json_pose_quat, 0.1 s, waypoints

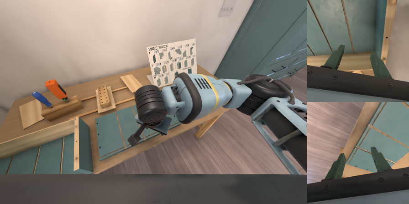R 370 -7 166, 15 -7 -99, 42 91 0, 59. L 182 665 169, 18 2 -98, -9 100 0, 61. Base. Head 0 50. Camera 184 0 564, 64 0 -77, 0 -100 0
{"right": {"position": [0.370, -0.007, 0.166], "rotation": [0.082, 0.212, 0.974, -0.016], "gripper": 0.059}, "left": {"position": [0.182, 0.665, 0.169], "rotation": [0.088, -0.044, 0.995, 0.005], "gripper": 0.061}, "base": [0.000, 0.000, 0.000], "head": [0.001, 0.873]}

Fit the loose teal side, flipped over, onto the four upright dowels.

{"right": {"position": [0.370, -0.006, 0.166], "rotation": [0.083, 0.208, 0.974, -0.019], "gripper": 0.079}, "left": {"position": [0.182, 0.665, 0.168], "rotation": [0.089, -0.049, 0.995, 0.009], "gripper": 0.083}, "head": [0.006, 0.875]}
